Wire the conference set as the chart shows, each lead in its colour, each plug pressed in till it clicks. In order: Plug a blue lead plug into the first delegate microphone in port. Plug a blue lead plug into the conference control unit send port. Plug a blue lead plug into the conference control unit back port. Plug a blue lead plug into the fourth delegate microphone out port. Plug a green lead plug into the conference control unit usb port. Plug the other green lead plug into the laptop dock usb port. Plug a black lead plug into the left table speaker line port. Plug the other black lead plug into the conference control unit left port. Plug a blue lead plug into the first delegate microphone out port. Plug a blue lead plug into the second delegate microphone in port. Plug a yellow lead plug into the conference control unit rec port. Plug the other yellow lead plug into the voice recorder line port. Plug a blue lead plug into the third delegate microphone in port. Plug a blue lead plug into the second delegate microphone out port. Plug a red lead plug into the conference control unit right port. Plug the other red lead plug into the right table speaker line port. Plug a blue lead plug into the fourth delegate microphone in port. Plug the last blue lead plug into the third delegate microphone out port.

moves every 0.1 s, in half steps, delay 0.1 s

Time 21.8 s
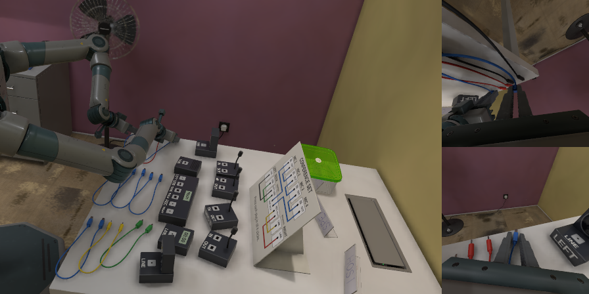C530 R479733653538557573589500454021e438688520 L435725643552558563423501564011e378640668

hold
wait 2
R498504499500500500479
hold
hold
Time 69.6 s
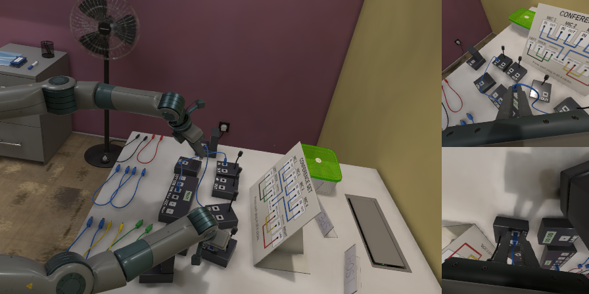C530 R526722472521582554407500536024e441675389 L509677536542582539568500427011e395629517

R478418454e508510458
R474394440
R470382432
R470374429
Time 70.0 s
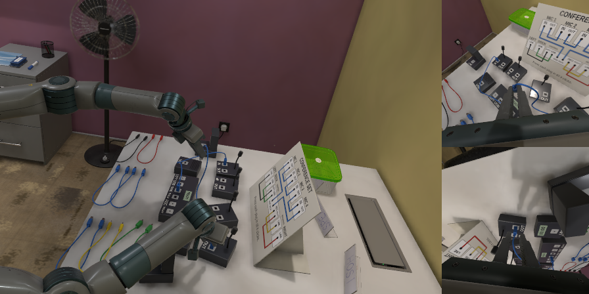C530 R523708464521582554407501536024e443678381 L509677536542582539568500427011e395628517

R470370429
R472368430
R472370430 L496498499
R472378436
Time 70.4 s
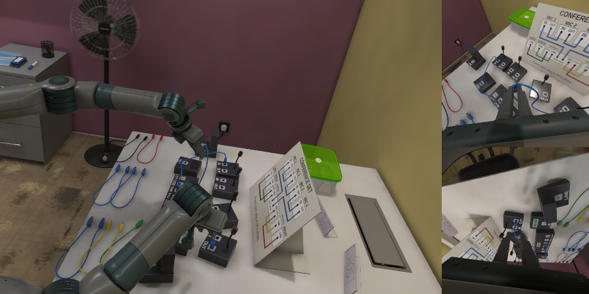C530 R518686452521582554407501536024e446675370 L509678536542582539568500427011e395628517

R475390441499498502500
R482418459
R487448474
R493474489
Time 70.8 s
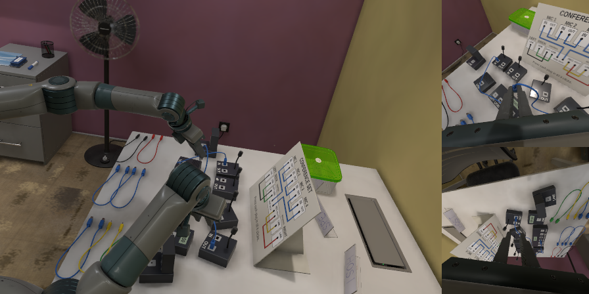C530 R515668442521582553407501536024e449667364 L509678536542582539568500427011e395629517

hold
hold
hold
R496498499
hold
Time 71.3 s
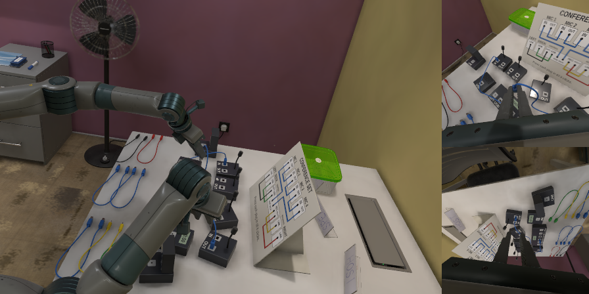C530 R515667441520582553406500535024e449665364 L509678536542582539568500427011e395629517

L496500499
L494506495
L486522491500494500500
L474542487499482502500
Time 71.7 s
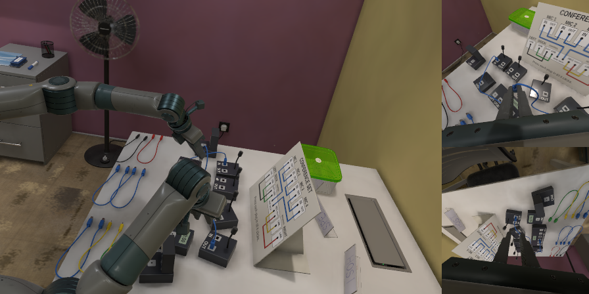C530 R514667441520582553406500535024e449665364 L509678535542582539569500427011e395629517

L460562486496464502500
L447574486495444503500
L440584488497432503500
L436590489500424503500
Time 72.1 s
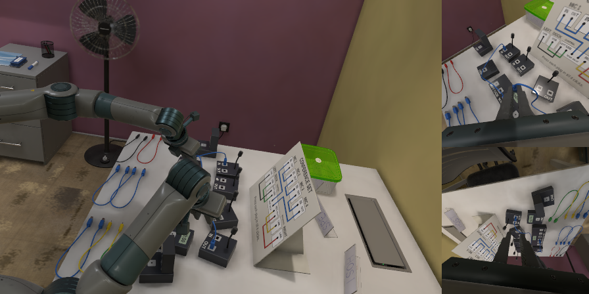C530 R514667441520582553406500535024e449665364 L502690533530583546584499446011e396633517

L439596492504432501500
L445598494506446499500
L458590497504464498500
L474576500e510544472
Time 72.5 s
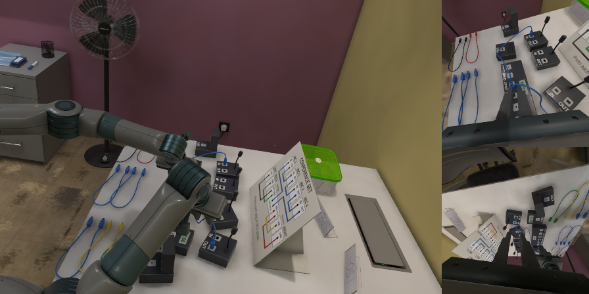C530 R514667441520582553406500535024e449665364 L492707532510582556598501482011e401643507

L486552499
L493530499
hold
L496504499
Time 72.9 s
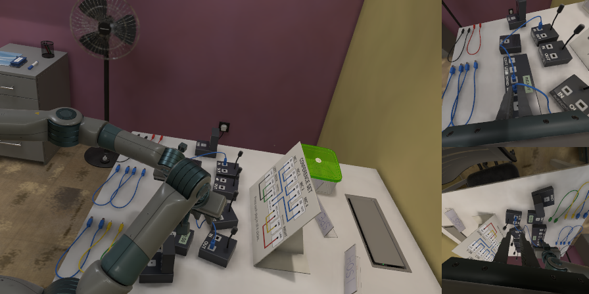C530 R514667441520582553406500535024e449665364 L491716532507582557599500487011e401649505

hold
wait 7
L496498502
hold
hold
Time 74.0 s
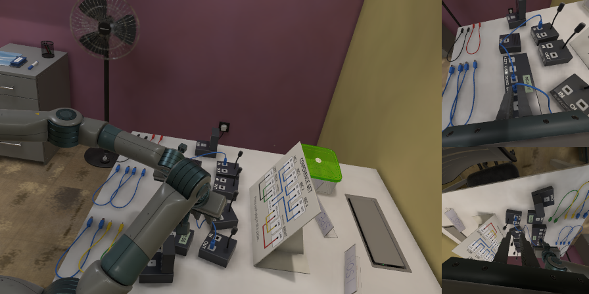C530 R514667441520582553406500535024e449665364 L491717532507582557599500487011e401649505

L494498501
hold
hold
L494502501500498500500
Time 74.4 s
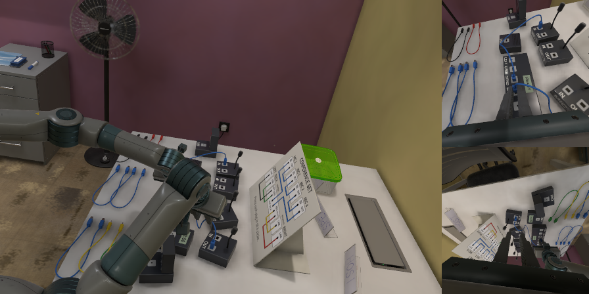C530 R514667441520582553406500535024e449665364 L490717532507582557599500487011e401649505

L493508499
L493512499
L494512501501500498500
L496510502
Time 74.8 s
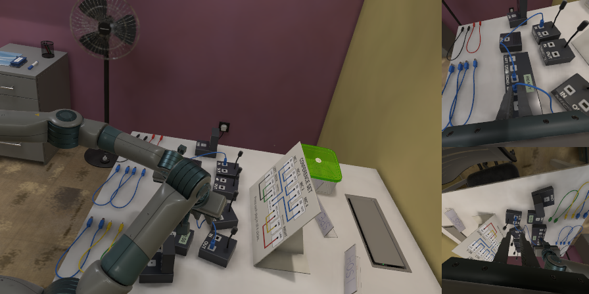C530 R514667441520582553406500535024e449665364 L490719532507582557599500488011e401650505

L497510500
L496508499
L496508499
L494506501
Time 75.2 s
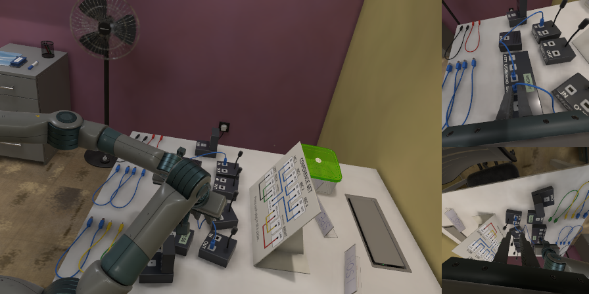C530 R514667441520582553406500535024e449665364 L490720532508582557599500488011e401652505

hold
hold
L494508501
L496512499
L496516499
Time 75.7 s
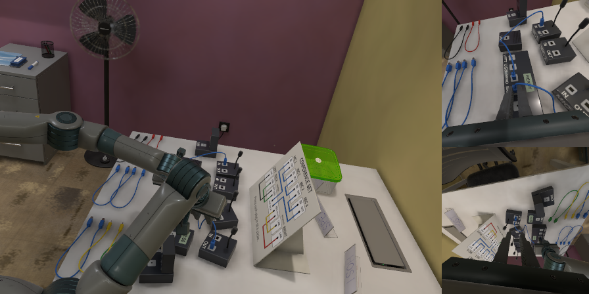C530 R514667441520582553406500535024e449665364 L490721532508582557599500488011e401652505

L496516499
R499498502 L494520501
L494522501
hold
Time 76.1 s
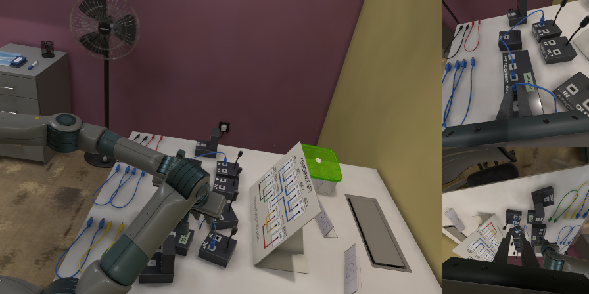C530 R514667441520582553406500535024e449665364 L490723532507581558599500488011e401653503

hold
L494516501
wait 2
L494508501
L494502501496500502514
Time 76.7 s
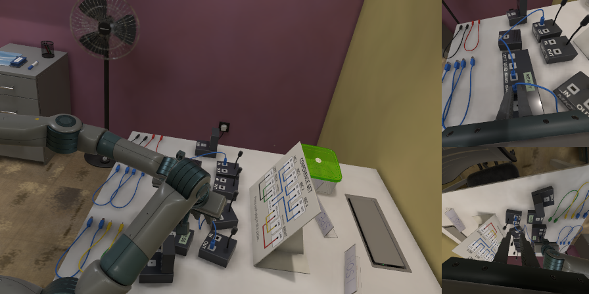C530 R514667441520582554406500535024e449665364 L490723532508581558599500488011e402654503

L494500501496500502513
hold
hold
L496492499
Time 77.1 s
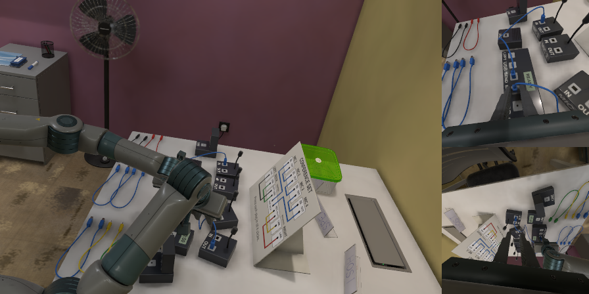C530 R515667442520582553406500535024e449665364 L490724532507582557599500488024e401654503

L494486495
L494474488
L492446468
L491420451
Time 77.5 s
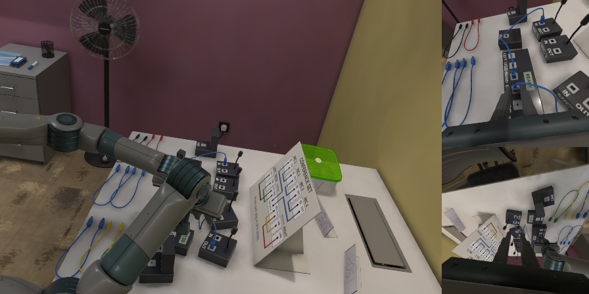C530 R515667441520582553406500535024e449665364 L490722531507582557599500488024e401653504

L488394436e505440494
L487380430e508432484
L488374426e509430474
L488372426e512432463
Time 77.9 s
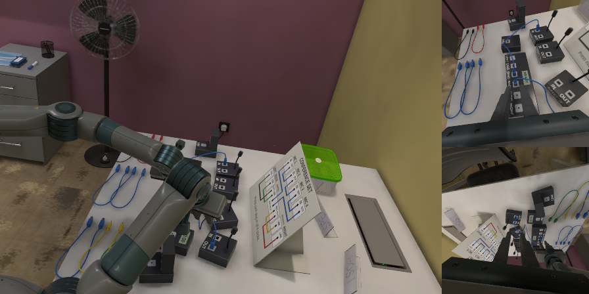C530 R514667441520582553406500535024e449665364 L489705521507582557599500488024e401643506

L488372426e508430458
L487372427
L487380430
L488392439
